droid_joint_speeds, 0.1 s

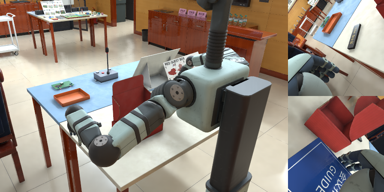R joints 86 55 73 76 46 -34 -139, 504 -280 888, 0 2 -100, 19 98 2, 81, tips 13 -19 99, 18 95 101, 3 96 101, -11 95 100. L joints 140 108 40 114 51 8 -101, 416 416 949, 9 -3 -100, -96 26 -10, 60, tips 12 -3 105, 17 -75 106, 3 -75 105, -11 -76 102. Torso joints 797. Base. Camera -468 789 1629, 68 -58 -45, -64 -77 2

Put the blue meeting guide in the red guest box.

[-0.16, 0.48, 0.24, 1.34, -0.31, 1.14, 1.13, 0.00, -0.003, 0.026, 0.009, 0.002, -0.028, 0.005, 0.000, 0.000, 0.000, 0.000, 0.000, 0.000, 0.01, -0.03, -0.04, -0.03, -0.03, -0.01, 0.01, 0.25, 0.000, 0.000, 0.000, 0.000, 0.000, 0.000, 0.000, 0.000, 0.000, 0.000, 0.000, 0.000, 0.000, 0.000, 0.000, 0.00]
